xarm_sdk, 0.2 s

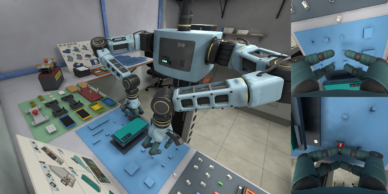R 325 -104 7, 1 0 -100, 17 -99 0, 3, tips 18 -10 109, 19 9 109, -19 6 108, -19 -6 108. L 435 167 66, -1 0 -100, 99 -17 -1, 19, tips 19 18 110, 19 -18 109, -19 -18 109, -19 18 109. Base. Camera 725 354 506, -64 -57 -52, -67 74 0
right.set_servo_cartesian([325.5, -104.2, 7.2, -179.9, -0.7, 9.5])
right.set_gripper_position(21)
right.move_thumb(18.5, -9.5, 108.9)
right.move_index(18.6, 9.4, 108.8)
right.move_middle(-18.6, 6.4, 107.8)
right.move_ring(-18.6, -6.0, 107.8)
left.set_servo_cartesian([434.8, 166.8, 66.4, -179.4, 0.1, 80.1])
left.set_gripper_position(144)
left.move_thumb(18.6, 17.5, 109.5)
left.move_index(18.6, -17.6, 109.4)
left.move_middle(-18.6, -17.6, 109.4)
left.move_ring(-18.6, 17.6, 109.4)
base.move(0.0, 0.0, 0.0)

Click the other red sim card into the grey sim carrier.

right.set_servo_cartesian([326.2, -104.8, 6.7, -179.9, -0.5, 9.3])
right.set_gripper_position(46)
right.move_thumb(18.5, -11.5, 108.9)
right.move_index(18.6, 11.4, 108.8)
right.move_middle(-18.6, 8.4, 107.8)
right.move_ring(-18.6, -8.0, 107.8)
left.set_servo_cartesian([435.4, 166.8, 66.2, -179.4, 0.1, 80.1])
left.set_gripper_position(145)
left.move_thumb(18.6, 17.6, 109.5)
left.move_index(18.6, -17.7, 109.3)
left.move_middle(-18.6, -17.7, 109.3)
left.move_ring(-18.6, 17.6, 109.3)
base.move(0.0, -0.2, 0.0)
